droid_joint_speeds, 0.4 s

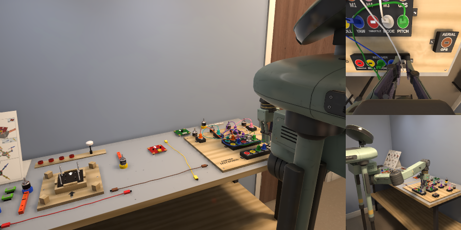R joints 88 101 -80 105 -75 102 -160, 599 -269 67, -9 0 -100, -1 -100 0, 12. Torso joints 592. Base. Camera -172 513 539, 88 -35 -31, -39 -92 -5

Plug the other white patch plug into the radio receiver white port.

[0.00, -0.04, -0.05, 0.02, -0.05, -0.04, 0.01, 0.94, 0.000, 0.000, 0.000, 0.000]
